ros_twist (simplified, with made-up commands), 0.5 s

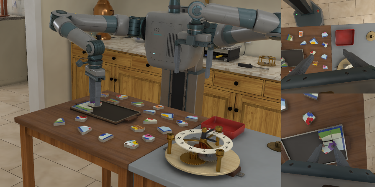R 544 -144 43, 0 0 -100, -46 -89 0, 50. L 465 309 243, 0 0 -100, 0 100 0, 128. Base. Camera 1874 923 607, -82 -50 -29, -53 85 4

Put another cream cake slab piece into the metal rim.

right_twist: {linear: {x: 0.002, y: -0.002, z: -0.020}, angular: {x: 0.00, y: 0.00, z: 0.00}}
right_gripper: {position: 0.046}
left_twist: {linear: {x: 0.000, y: 0.000, z: 0.000}, angular: {x: 0.00, y: 0.00, z: 0.00}}
left_gripper: {position: 0.128}
cmd_vel: {linear: {x: 0.000, y: 0.000}, angular: {z: 0.000}}
